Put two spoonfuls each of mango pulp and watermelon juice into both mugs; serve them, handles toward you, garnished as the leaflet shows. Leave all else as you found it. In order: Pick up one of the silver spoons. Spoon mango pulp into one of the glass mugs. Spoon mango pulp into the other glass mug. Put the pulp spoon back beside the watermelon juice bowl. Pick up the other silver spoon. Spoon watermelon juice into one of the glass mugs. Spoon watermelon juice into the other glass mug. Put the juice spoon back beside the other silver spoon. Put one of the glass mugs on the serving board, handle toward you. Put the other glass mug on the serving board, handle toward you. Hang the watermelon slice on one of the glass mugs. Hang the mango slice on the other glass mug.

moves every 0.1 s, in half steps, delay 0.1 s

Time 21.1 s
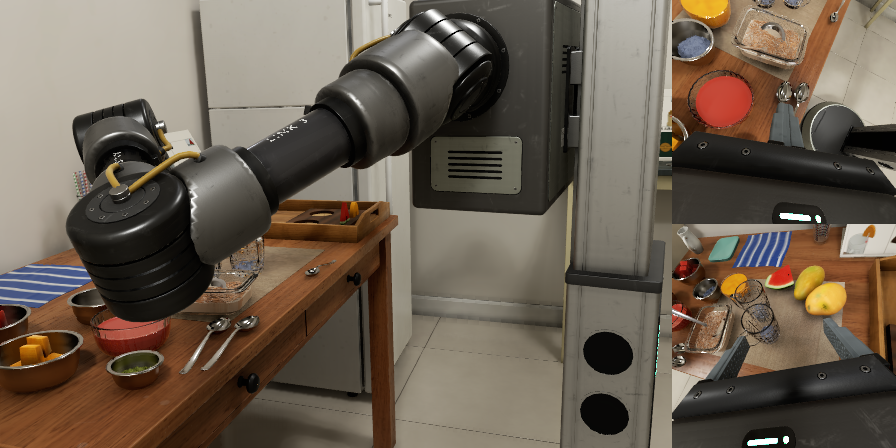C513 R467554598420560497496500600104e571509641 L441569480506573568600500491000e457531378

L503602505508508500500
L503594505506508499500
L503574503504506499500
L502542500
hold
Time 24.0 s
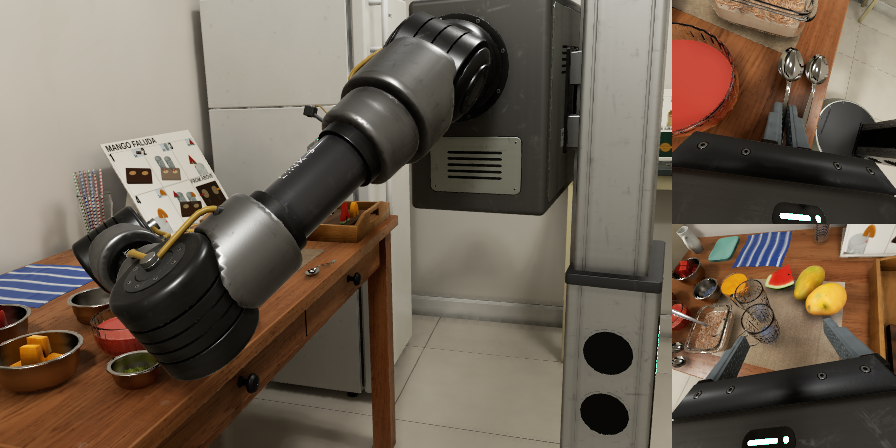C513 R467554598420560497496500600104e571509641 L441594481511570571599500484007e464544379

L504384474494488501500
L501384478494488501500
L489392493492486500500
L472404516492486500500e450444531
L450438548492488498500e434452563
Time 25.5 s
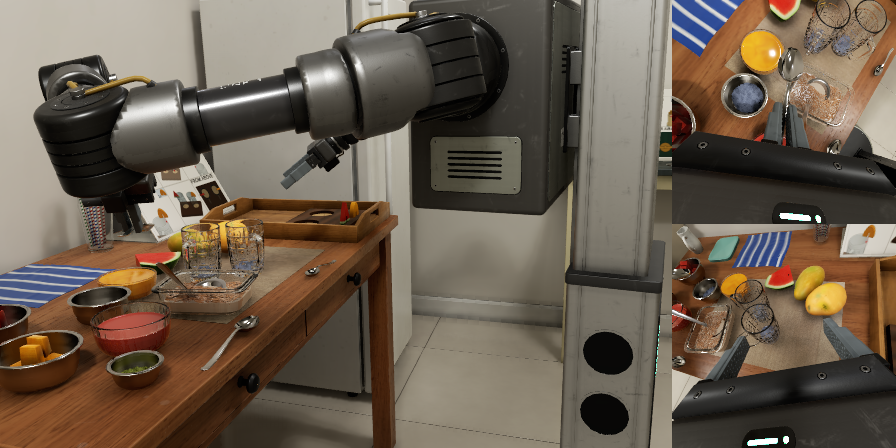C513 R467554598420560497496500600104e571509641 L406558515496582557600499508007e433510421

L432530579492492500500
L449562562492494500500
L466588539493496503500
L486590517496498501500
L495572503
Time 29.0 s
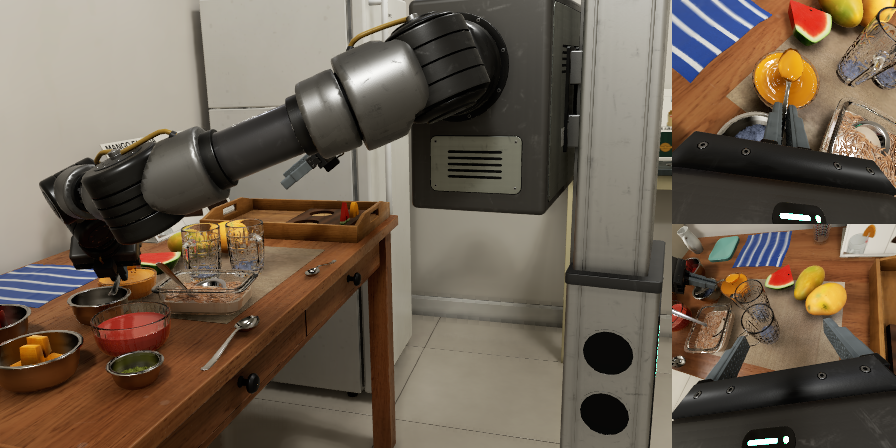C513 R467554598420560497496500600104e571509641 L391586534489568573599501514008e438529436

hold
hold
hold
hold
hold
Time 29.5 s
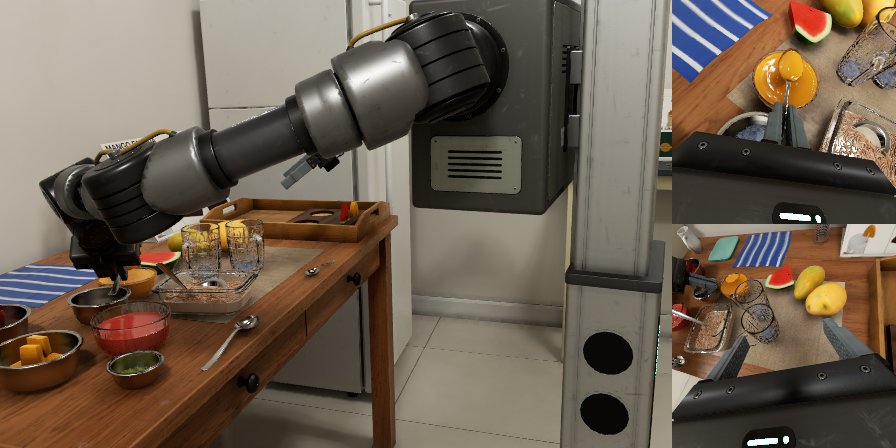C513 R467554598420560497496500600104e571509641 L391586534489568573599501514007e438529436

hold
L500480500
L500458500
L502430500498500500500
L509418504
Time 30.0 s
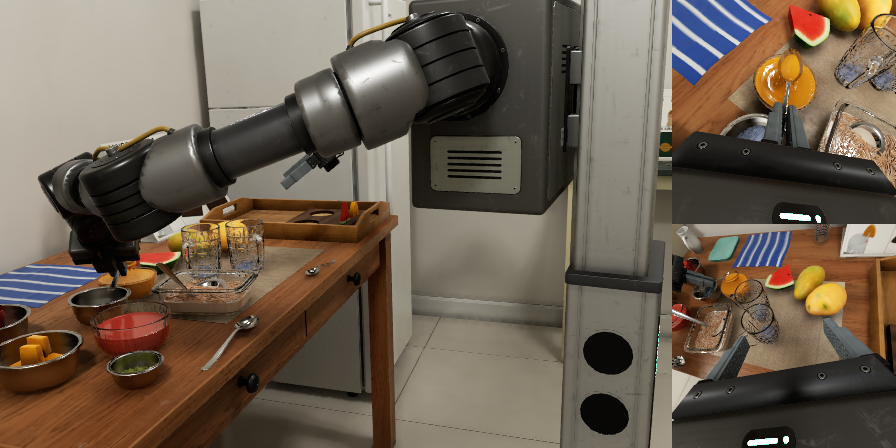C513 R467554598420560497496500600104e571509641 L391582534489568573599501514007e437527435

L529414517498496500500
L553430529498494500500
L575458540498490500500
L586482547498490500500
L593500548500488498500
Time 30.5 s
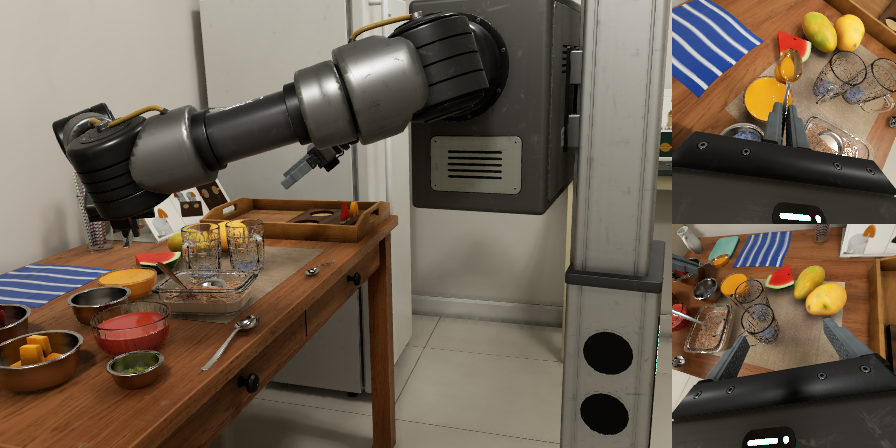C513 R467554598420560497496500600104e571509641 L400565539486569571598501518007e435521434

L593504550500488498500
L591508548500488500500
L582506544500490500500
L568506536500492500500
L547502525500494498500
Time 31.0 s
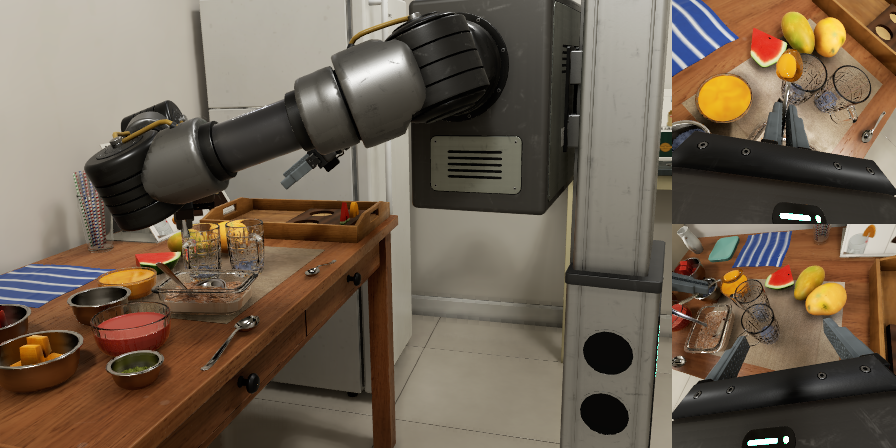C513 R467554598420560497496500600104e571509641 L423566551479570569596501528007e437526442

L529498515497492485500
L515492508492490471500
L507486506488488462500
L507486506487486460500
L507486506487486458500
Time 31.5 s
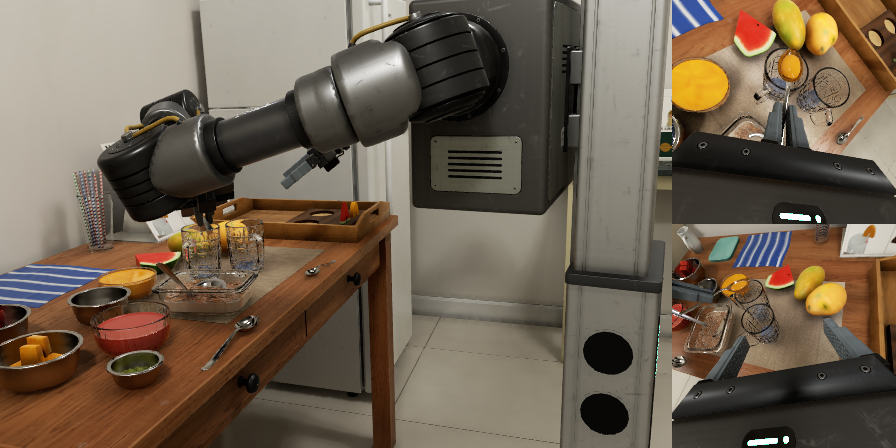C513 R467554598420560497496500600104e571509641 L430565555486575564592487536007e438524451

L505484505487486458500e498454543
L503486505487486458500e497446538
L501484506487486458500e499442539
L501486506487486458500e503444542
L500484508487486458500e506440546
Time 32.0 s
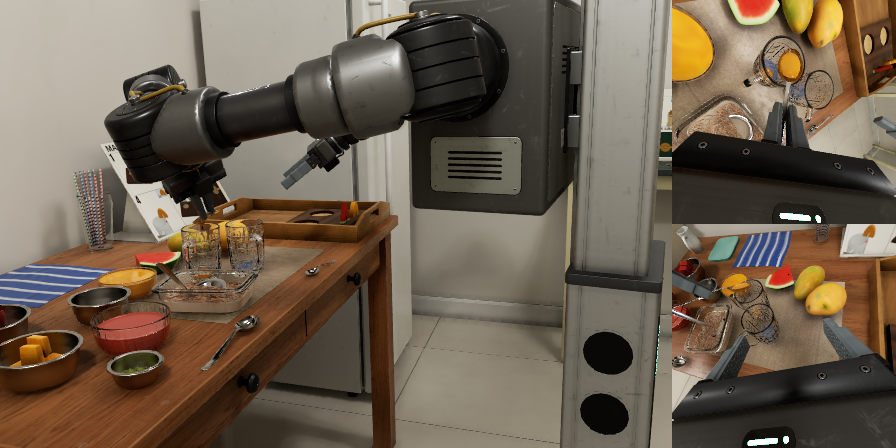C513 R467554598420560497496500600104e571509641 L431562557508583555577460549007e437513460

L498486508487486458500e511440548
L494486509487484458500e520442556
L494488509485484458500e530444575
L496492509485486459500e546450593
L494492509488486462500e559466600
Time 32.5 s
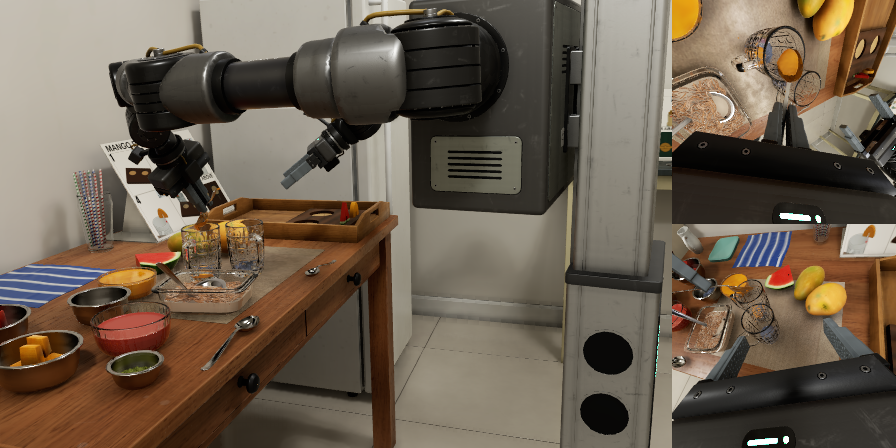C513 R467554598420560497496500600104e571509641 L430559559532582548552443563007e441499474

L492486508491488469500e556482585
L493488504494492480500e536496547
Le510502517
hold
hold
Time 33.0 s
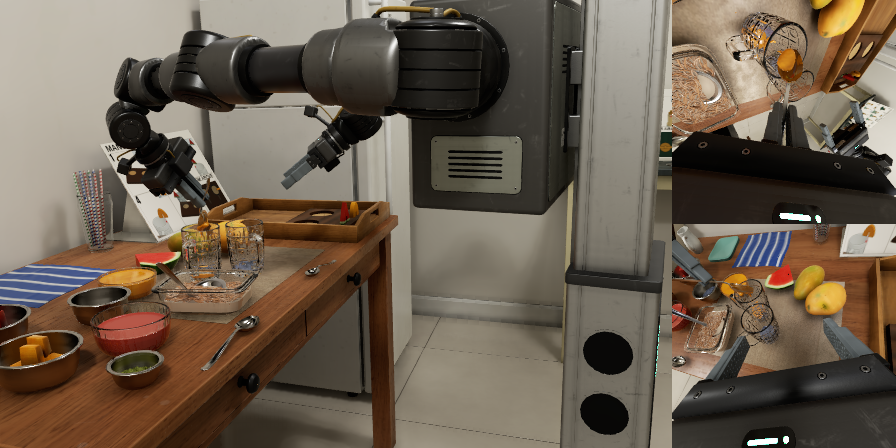C513 R467554598420560497496500600104e571509641 L429556561546577545533438571007e451494490

hold
hold
hold
hold
hold
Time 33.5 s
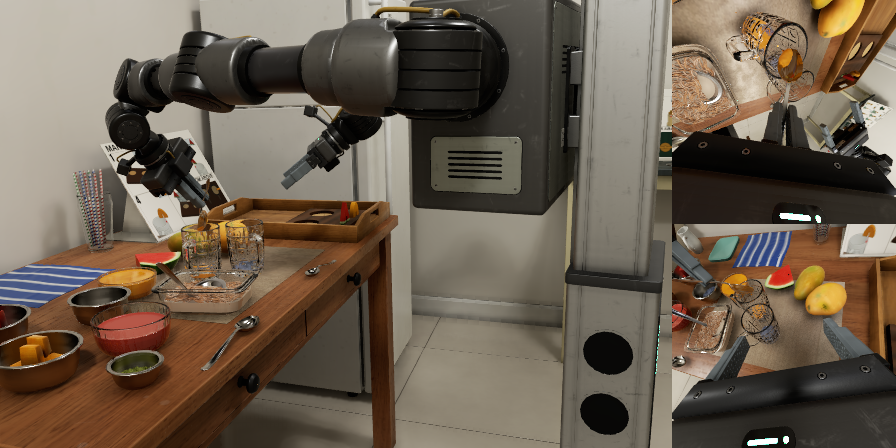C513 R467554598420560497496500600104e571509641 L429557560546576545533438571007e451494490

hold
hold
hold
hold
hold
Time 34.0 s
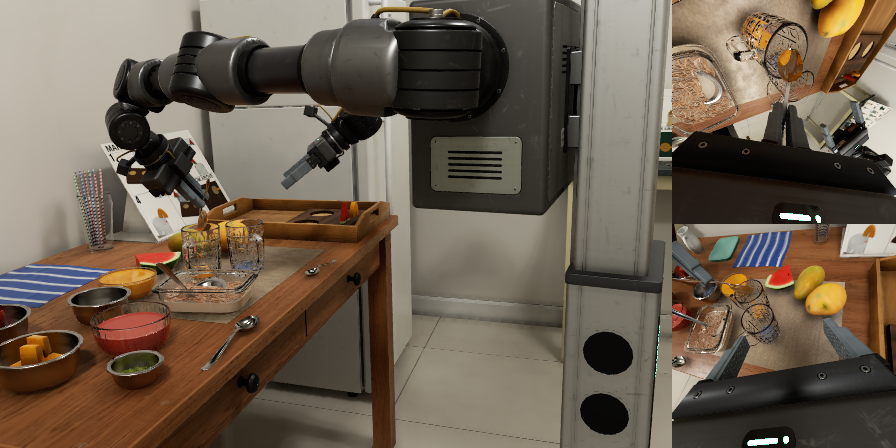C513 R467554598420560497496500600104e571509641 L429557560546576545533438571007e451494490

hold
hold
hold
hold
hold
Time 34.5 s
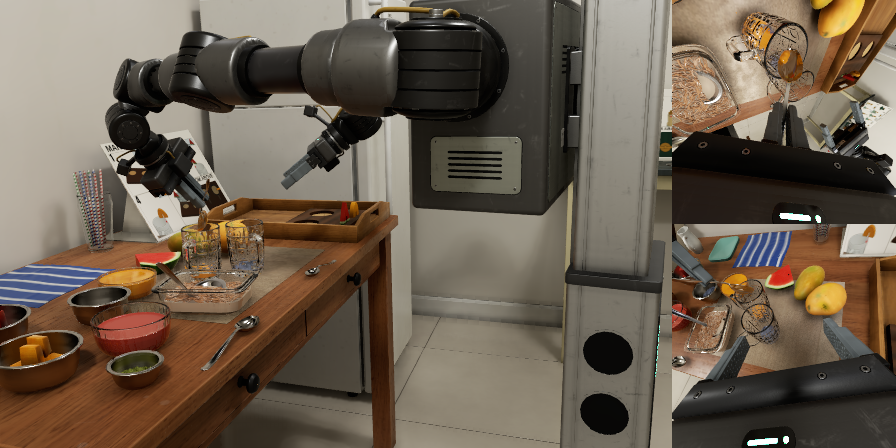C513 R467554598420560497496500600104e571509641 L429557560546576545533438571007e451494490

hold
hold
hold
hold
hold
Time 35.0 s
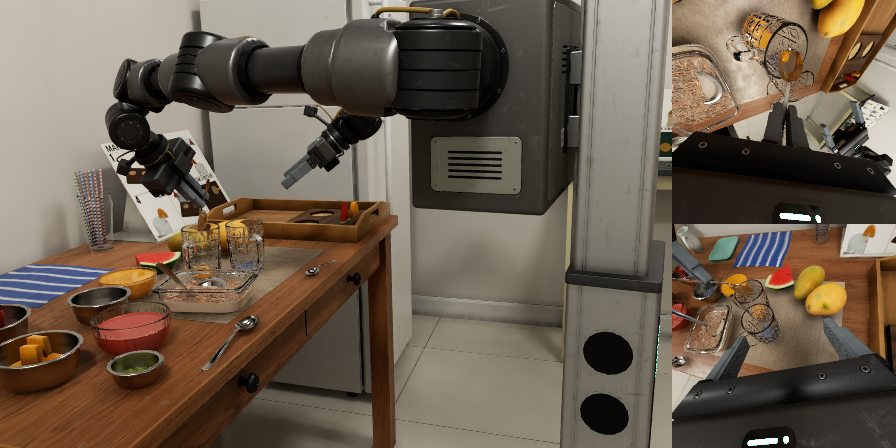C513 R467554598420560497496500600104e571509641 L429557560546576545533438571007e451494490

hold
hold
hold
hold
hold
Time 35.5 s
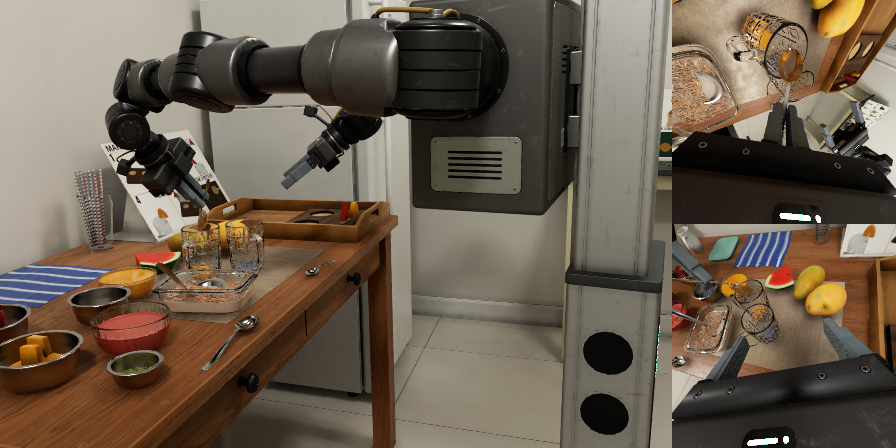C513 R467554598420560497496500600104e571509641 L429557560546576545533438571007e451494490

hold
hold
hold
hold
hold
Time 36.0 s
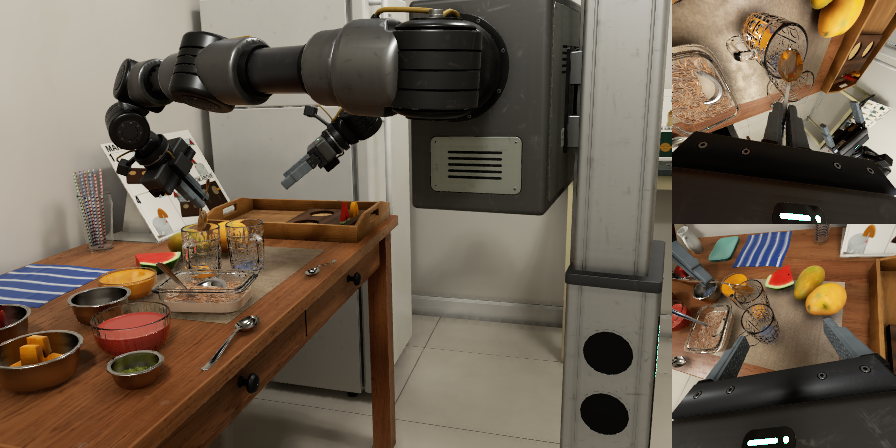C513 R467554598420560497496500600104e571509641 L429557560546576545533438571007e451494490

hold
hold
hold
hold
hold
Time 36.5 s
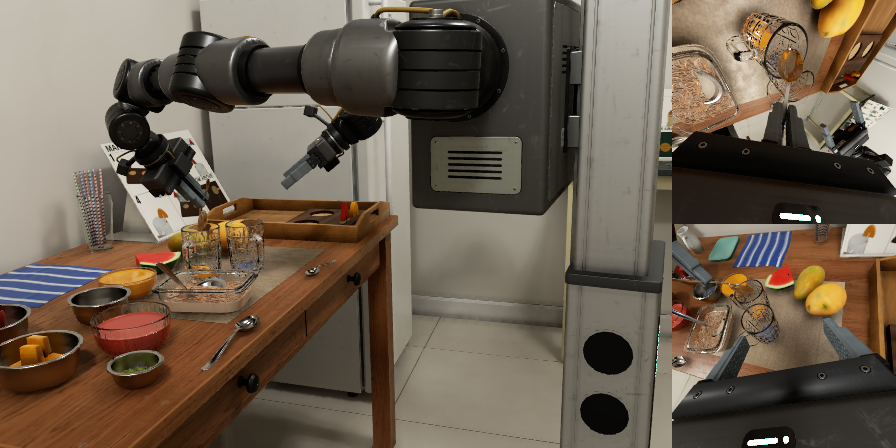C513 R467554598420560497496500600104e571509641 L429557560546576545533438571007e451494490

hold
hold
hold
hold
hold
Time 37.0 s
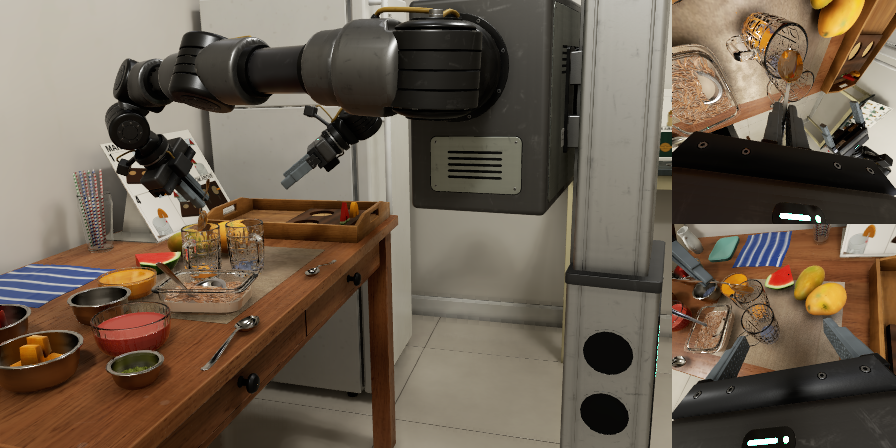C513 R467554598420560497496500600104e571509641 L429557560546576545533438571007e451494490

hold
hold
hold
hold
hold
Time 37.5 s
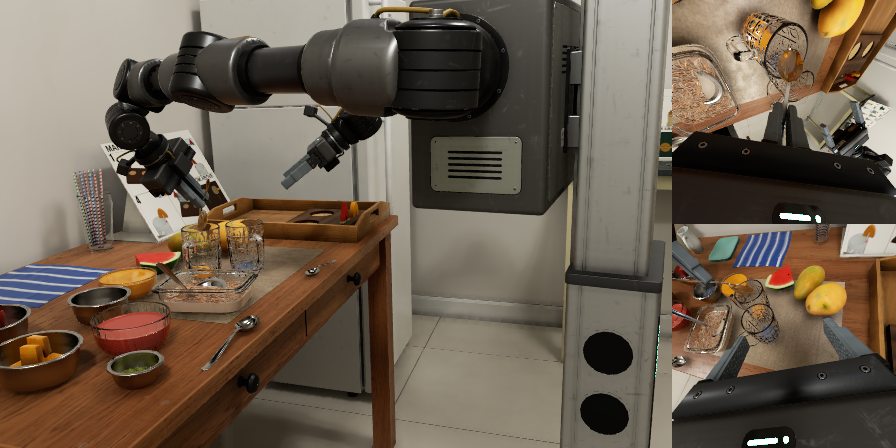C513 R467554598420560497496500600104e571509641 L429557560546576545533438571007e451494490

hold
hold
hold
hold
hold
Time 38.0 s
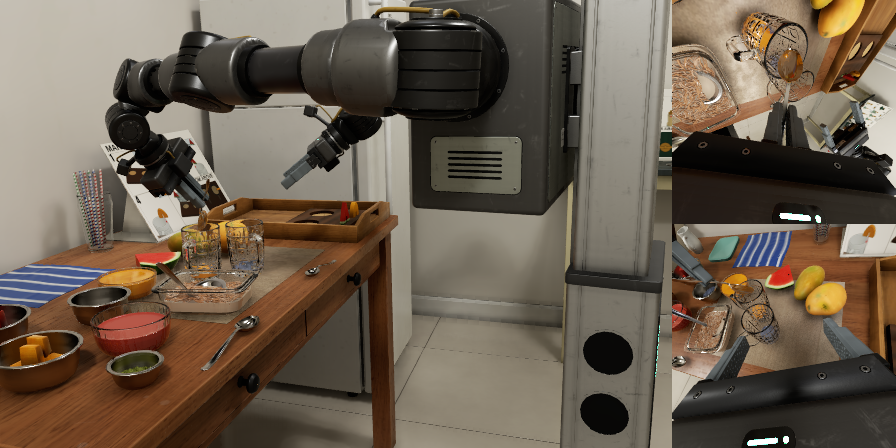C513 R467554598420560497496500600104e571509641 L429557560546576545533438571007e451494490

hold
hold
hold
hold
hold
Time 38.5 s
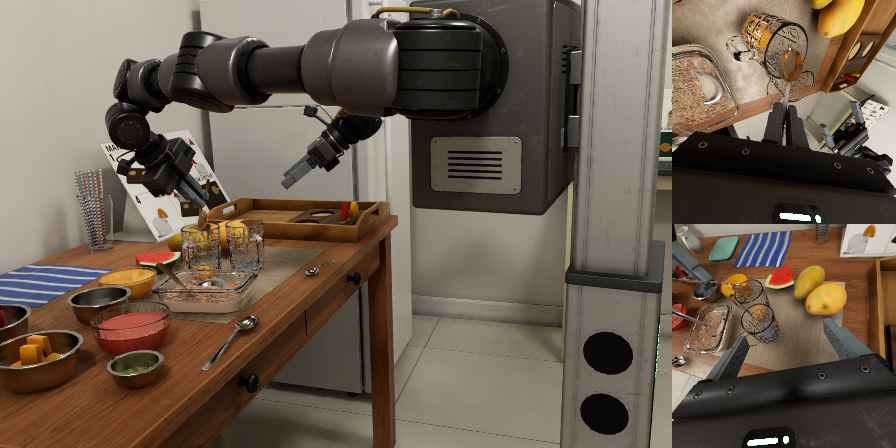C513 R467554598420560497496500600104e571509641 L429557560546576545533438571007e451494490

hold
hold
hold
hold
hold
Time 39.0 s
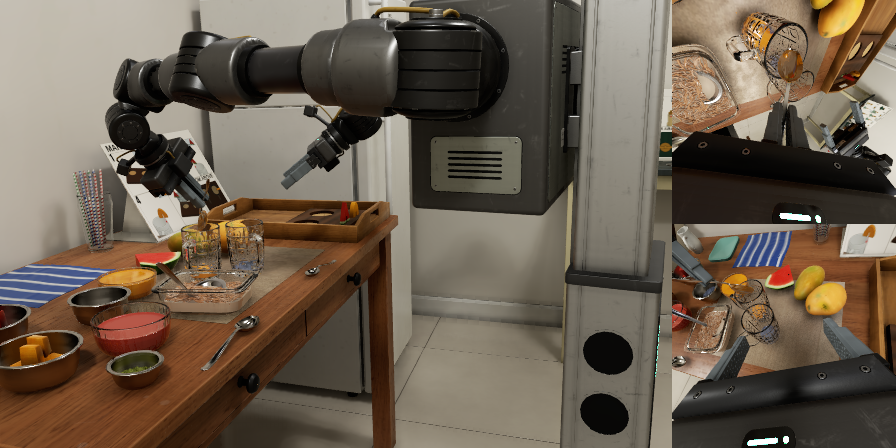C513 R467554598420560497496500600104e571509641 L429557560546576545533438571007e451494490

hold
hold
hold
hold
hold
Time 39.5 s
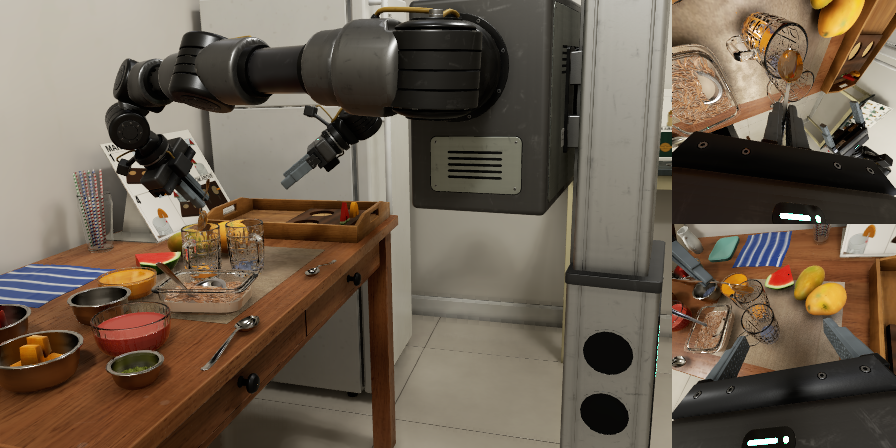C513 R467554598420560497496500600104e571509641 L429557560546576545533438571007e451494490

hold
hold
hold
hold
hold
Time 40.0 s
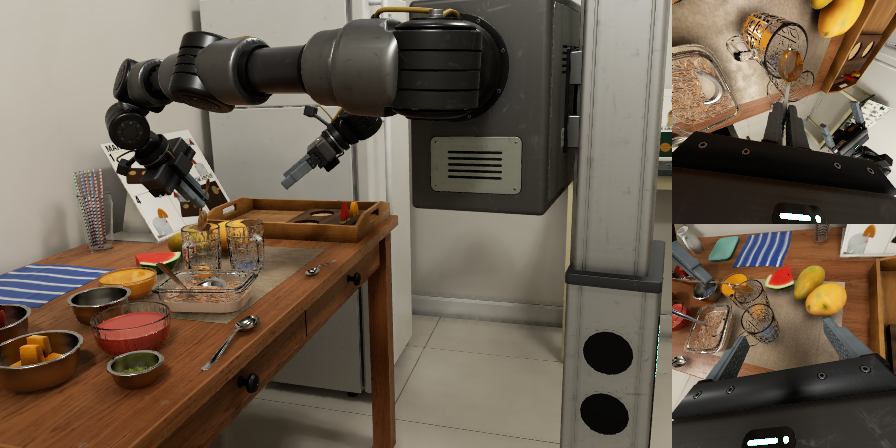C513 R467554598420560497496500600104e571509641 L429557560546576545533438571007e451494490

hold
hold
hold
hold
hold
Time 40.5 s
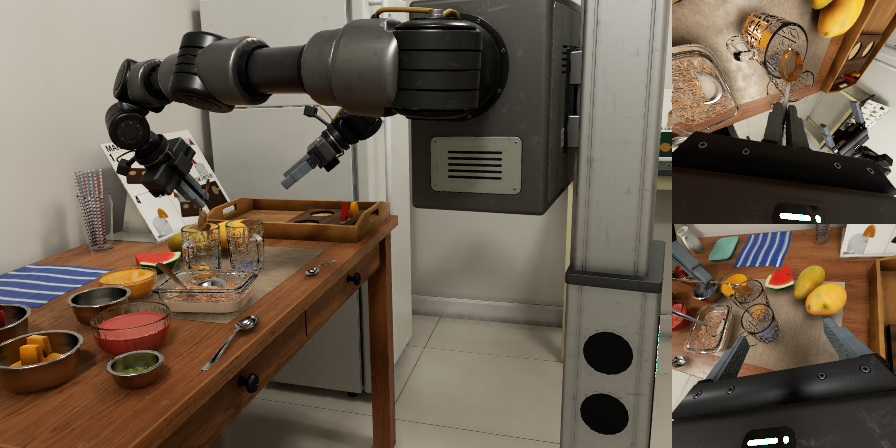C513 R467554598420560497496500600104e571509641 L429557560546576545533438571007e451494490

hold
hold
hold
hold
L500500500503502507500e504502507
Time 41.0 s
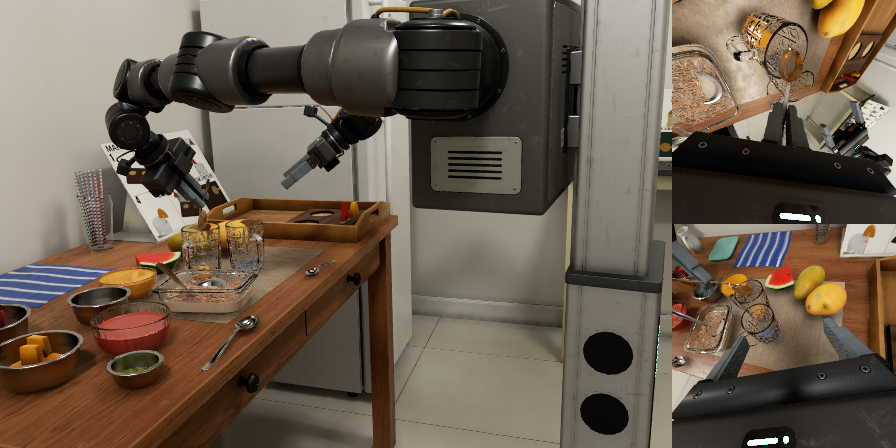C513 R467554598420560497496500600104e571509641 L429557560546576545533438571007e451494490

L500500498505504514500
L502502499505504515500e512506517
L508506494503506513500e510506511
L518516494502508511500e484516480
L512506494503508515500e450526433
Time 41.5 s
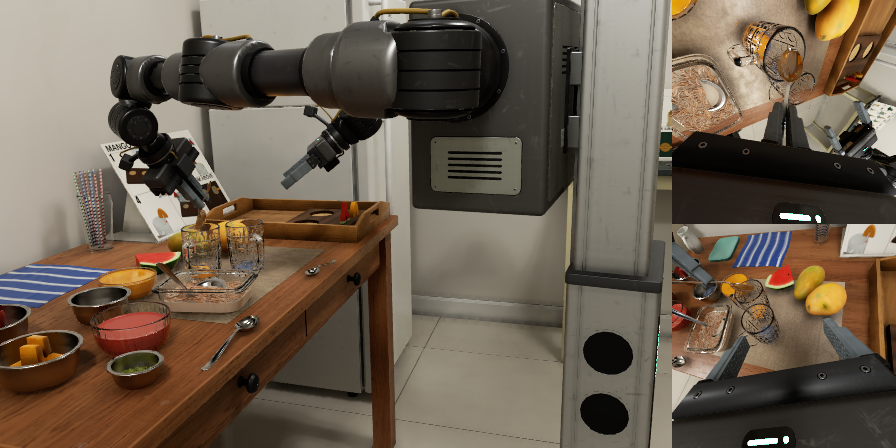C513 R467554598420560497496500600104e571509641 L429557560540579547541439568007e453495492

L499498494509510525500e436546403
L492492492511510533500
L497500493513510534500
L503504495512512536500
L505512495516516547500e470532425
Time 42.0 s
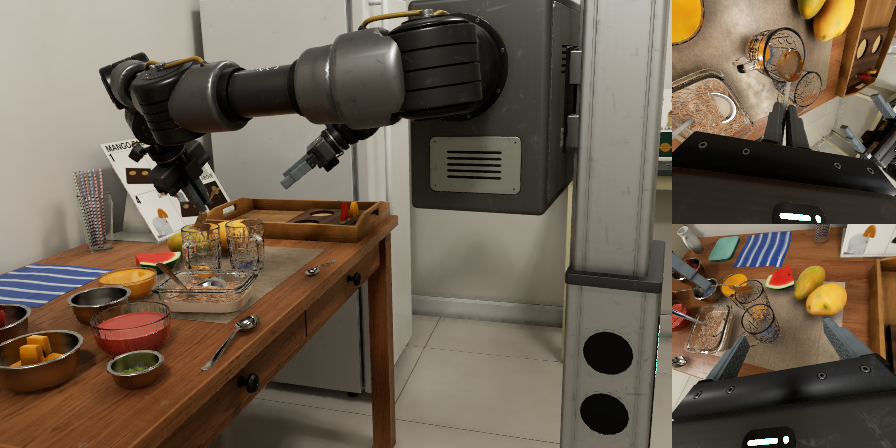C513 R467554597420560497496500600104e571509641 L430559559527584548558446561007e442505474

L504516491517520557500e475534424
L505518489520524562500e480538426
L498516489520524564500
L489516487520524564500
L475514482517524557500
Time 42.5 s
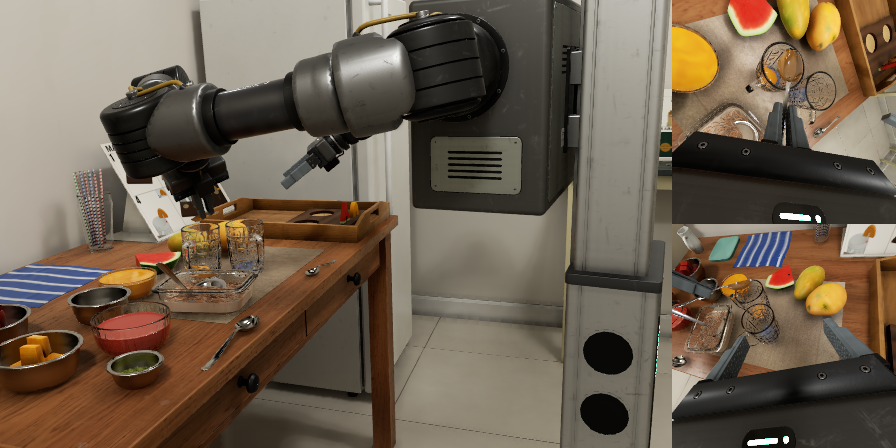C513 R467554597420560497496500600104e571509641 L430562557495581558587474543007e436514456

L449508465511522542500
L422502449505520524500
L405496441500516508500
L402494438498514501500
L403492438494512499500
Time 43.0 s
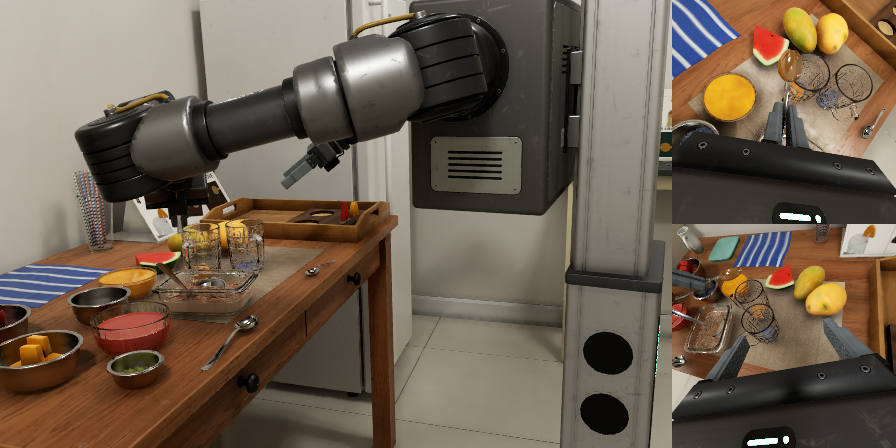C513 R467554598420560497496500600104e571509641 L416564547483573567597500525007e434517440

L407500439490512498500
L414516445480510497500
L431538453468508495500
L458558470456506494500
L483570486450502493500
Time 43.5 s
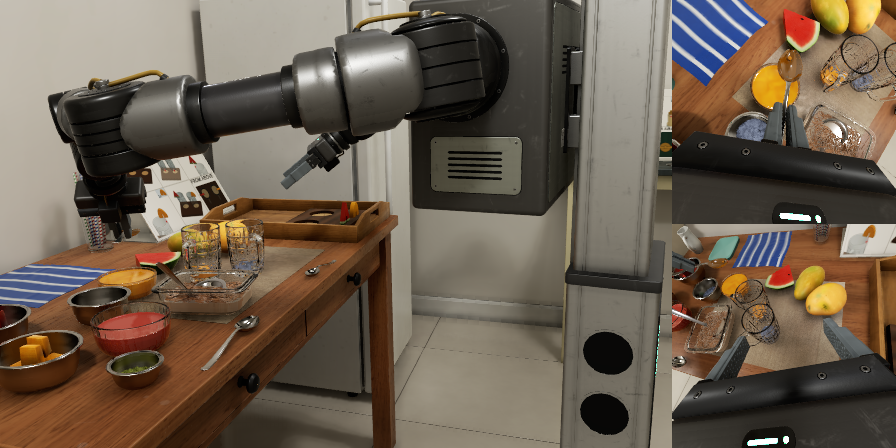C513 R467554597420560497496499600104e571509641 L394567533491581558599500515007e433509441

L499570498456500496500
L501562502468498497500
L501556504
L500550510500500502500
L498542516514500503500
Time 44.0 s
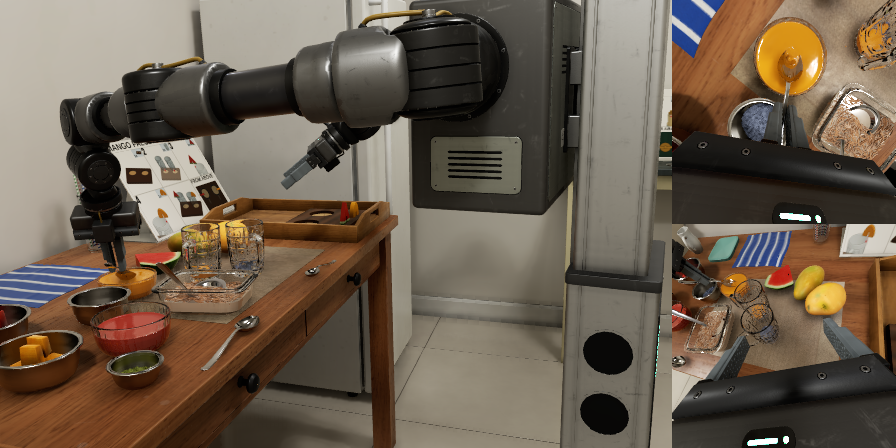C513 R467554598420560497496500600104e571509641 L392582532496595532599500514007e440506470

L497530520524500504500
L497512514530500503500
L499496504536500504500
L501488496544500506500
L501484494548500507500
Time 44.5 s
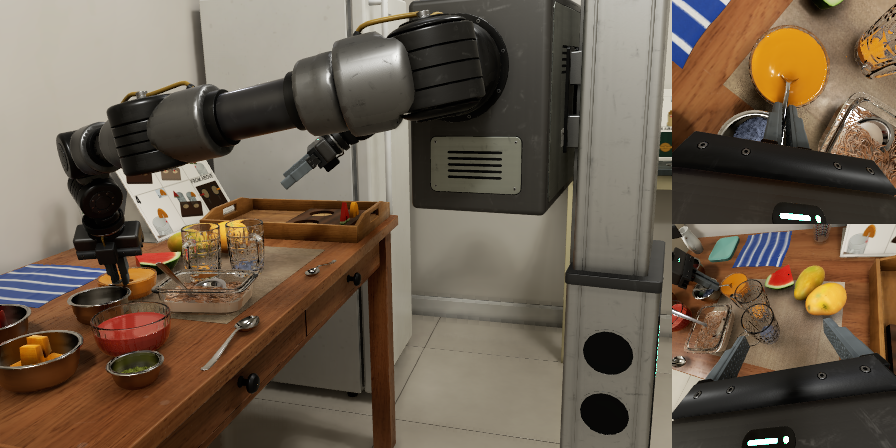C513 R467554598420560497496500600104e571509641 L392589535493587549599500514007e437515456

L499484496544500506500
L500486498536500504500
L502492500
L502496500508500502500
hold
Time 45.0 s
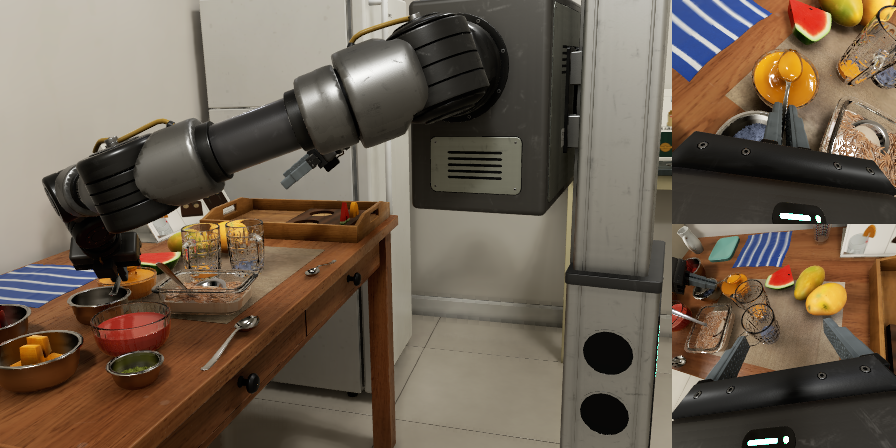C513 R467554598420560497496500600104e571509641 L392586534490568573599500514007e436526435

L500500500
hold
hold
hold
hold
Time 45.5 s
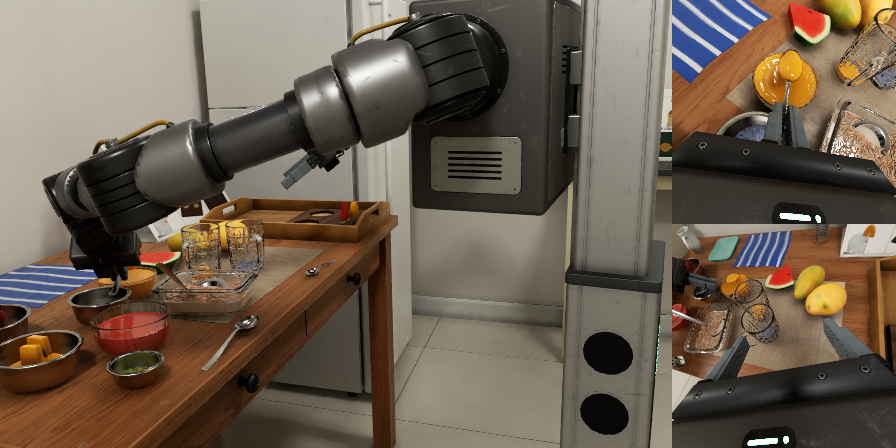C513 R467554598420560497496500600104e571509641 L392586534489567573599501514007e437526435

hold
hold
hold
hold
hold
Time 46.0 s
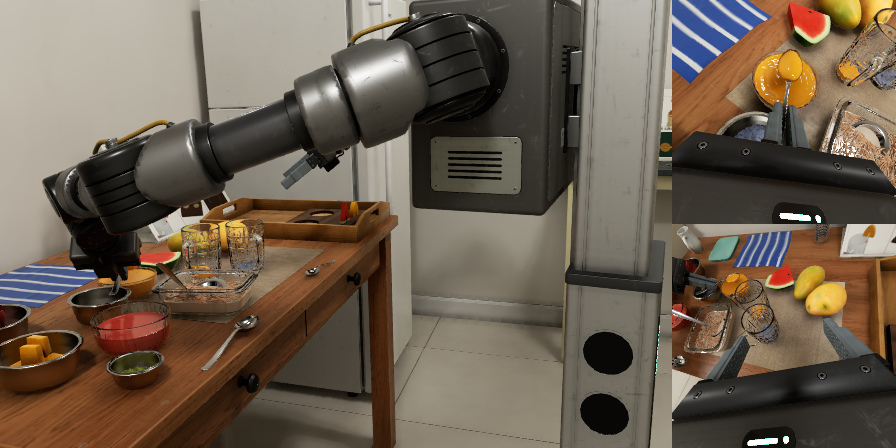C513 R467554598420560497496500600104e571509641 L392586534489567573599501514007e437526435

hold
hold
hold
hold
hold
